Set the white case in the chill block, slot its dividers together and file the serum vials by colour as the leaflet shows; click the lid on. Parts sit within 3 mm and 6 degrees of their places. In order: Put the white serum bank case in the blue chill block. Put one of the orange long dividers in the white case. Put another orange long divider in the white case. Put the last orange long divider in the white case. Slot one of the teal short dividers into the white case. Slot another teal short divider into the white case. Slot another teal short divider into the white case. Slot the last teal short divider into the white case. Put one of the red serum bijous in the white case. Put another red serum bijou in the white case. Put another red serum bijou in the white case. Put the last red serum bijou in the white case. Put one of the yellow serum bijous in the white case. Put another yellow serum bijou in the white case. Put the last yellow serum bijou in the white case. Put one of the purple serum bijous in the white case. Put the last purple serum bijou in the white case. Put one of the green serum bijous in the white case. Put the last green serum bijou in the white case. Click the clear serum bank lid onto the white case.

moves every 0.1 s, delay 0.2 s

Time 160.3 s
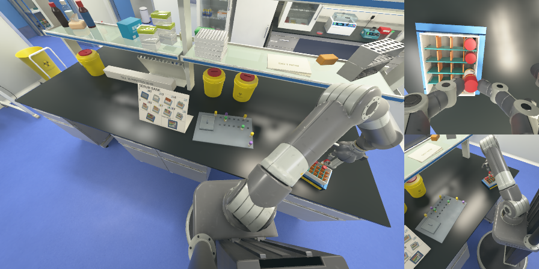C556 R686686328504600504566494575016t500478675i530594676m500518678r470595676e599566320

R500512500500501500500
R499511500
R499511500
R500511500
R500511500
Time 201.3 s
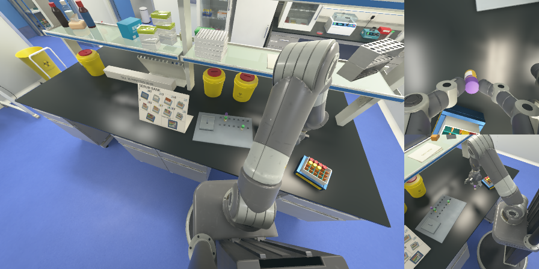C556 R625682350501600505536494593016t500479675i530595676m500519677r470602674e557543323

R546500471500508499500
R546500471500507500500
R545499471500507500500
R545500471500507499500
R545500471500507499500
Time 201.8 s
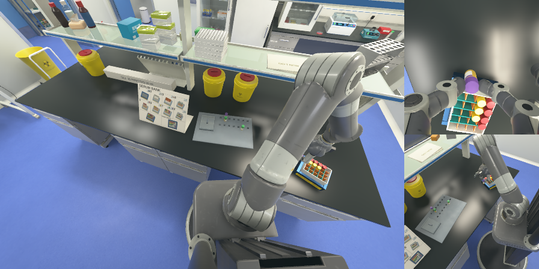C556 R653682332502600505551495586016t500479675i530595676m500519677r470602674e576549321

R544500472500507499500e529517496
R543501473500507499500e528518495
R540502474500507499500e529519493
R538503475500506499500e528519492
R531505480501505499500e524517493
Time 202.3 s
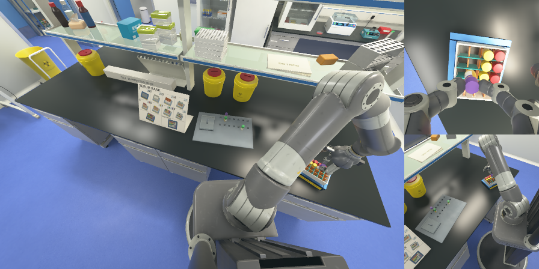C556 R675683318503600504561494579016t500479675i530595676m500519677r470602674e590556319

R521508487
R511507493500502499500
R503504498
hold
hold
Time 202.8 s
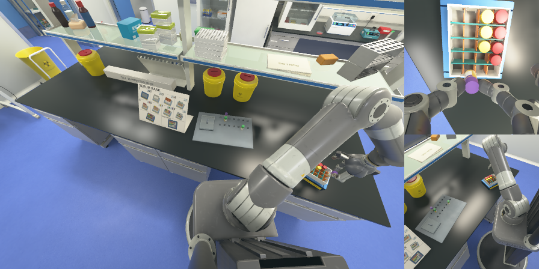C556 R687686310504600505566494575016t500479675i530595676m500519677r470602674e601565316

hold
hold
hold
R500499499
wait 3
R499506499
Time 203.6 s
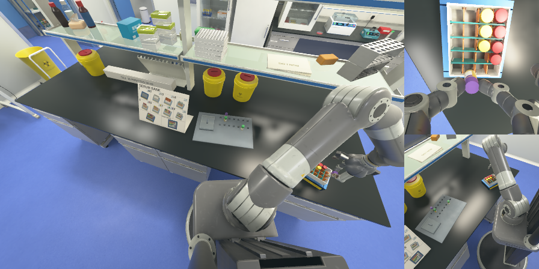C556 R687686310504600505566494575016t500479675i530595676m500519677r470602674e601565316

R499511498501500499500
R499513499
R499513500500500499500
R500513500
R500512500
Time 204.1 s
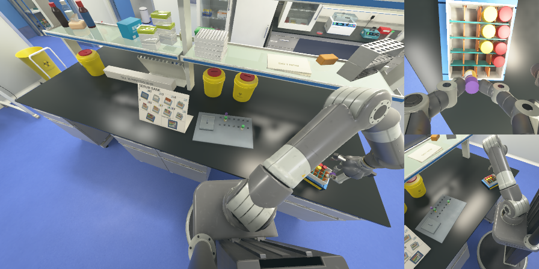C556 R687691310505600505566493575016t500479675i530595676m500519677r470602674e602566316

R500512500
R500512500
R500512500
R500511500t500507498m500490497r500505497
R500506500t500502499m500496499r500502499
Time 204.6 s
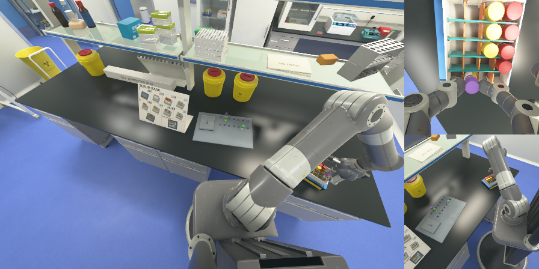C556 R687698310505600505566493575016t500479675i530595676m500519677r470602674e604569317

Rt500499500m500501500r500501500
R499500500t500498500m500502500r500499500
Rt500497500m500503500
Rt500497500m500503500r500498501
Rt500497500i500505497r500501500
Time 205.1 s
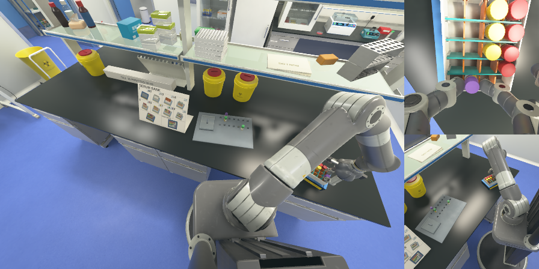C556 R687700310506600505566492575020t500478676i530595676m500521678r470601674e605571317

Rt500497500i500516491m500502500r500512492
Ri500517491r500514491
Rt500498500i500521487m500501500r500517487
Ri500516489
Ri500511491r500508493
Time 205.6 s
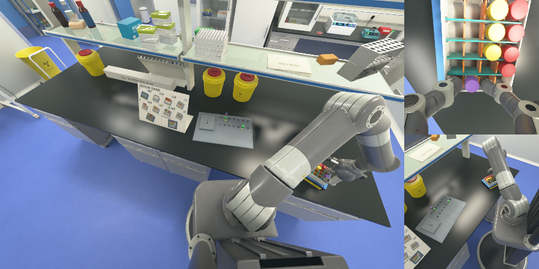C556 R687700310506600505566492575027t500474676i530610668m500524678r470610669e605571317

Ri500506495r500505496
Rr500505496
Ri500504496r500504497
R500498500i500502498r500505496
R500490500i500502498r500504496
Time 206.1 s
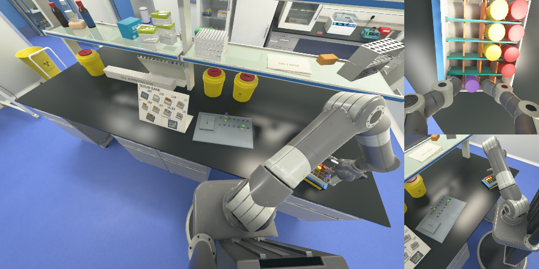C556 R687700310506600505566492575028t500473676i530623659m500525678r470620662e605571317

R497482502t500498500m500502500r500504496
R486483513500501500500r500504496
R474489526500503500500m500502500r500503497
R466494535500503500500i500503497
R462497537500504501500e468491522
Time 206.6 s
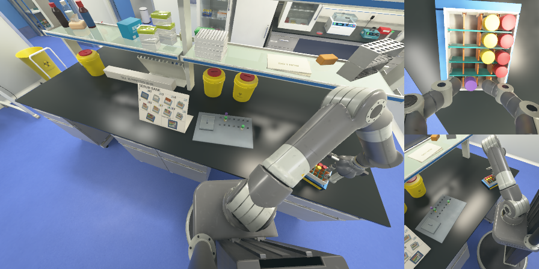C556 R681693316506600505568492573032t500471676i530623659m500526678r470621660e598565319

R462499536499504501500r500503497
R462500537499504501500
R462500538500504501500r500503497
R461500538500504500500r500503497
R461500538500504500500r500503497
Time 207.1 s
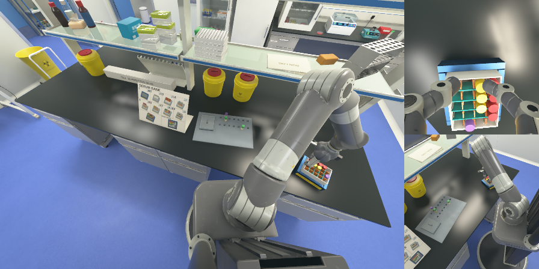C556 R660692336506600505573493568032t500471676i530622659m500527678r470619662e580560330

R461500538500504501500r500503497
R461500538500503501500r500503497
R461500538500503501500e465502515
R461500537500504501500r500505496
R461501538500504500500r500506495
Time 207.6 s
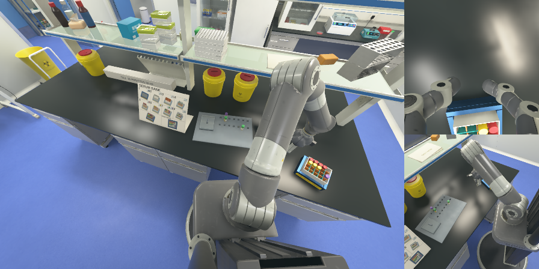C556 R640692356506600504578493563032t500471676i530622659m500527678r470616665e565558336

R462500538500504500500
R462500538500504500500r500505496
R461500537500504501500r500505496
R461500538500504501500r500505496
R462500538500504500500r500503497
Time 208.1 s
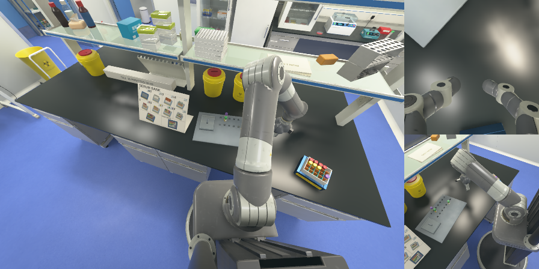C556 R617693379506600503583494555032t500471676i530622659m500527678r470621660e543562344

R461500538500504500500e469512507
R461500538501503500500r500502498e471513506
R461500537501503501500e474514506
R462500537500504501500e476514505
R462500538500504500500e478515505
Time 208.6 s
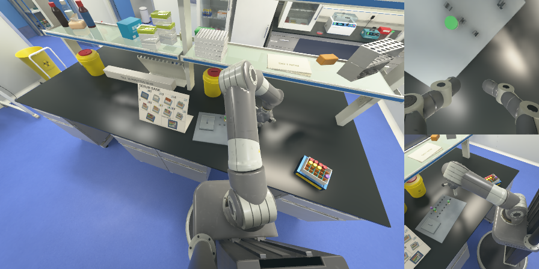C556 R595692400506600503587494549032t500471676i530622659m500527678r470624657e526569347

R461501538500504500500e479517505
R461500538501504500500e481518505
R462500537501504501500e484519505
R463500537501504501500
R464501536501503500500
